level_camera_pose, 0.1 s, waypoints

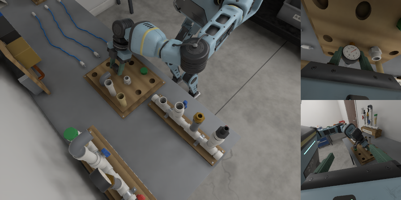R -219 490 871, 43 18 -88, -90 1 -44, 110. L -199 732 535, -32 90 -31, 69 -1 -72, 49. Base. Camera 1637, -4 89 45, 100 5 0
R445622468543518412410501456110 L450683384468590469569499428049 B500500500

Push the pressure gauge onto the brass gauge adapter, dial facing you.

L451678383469590470569500428039
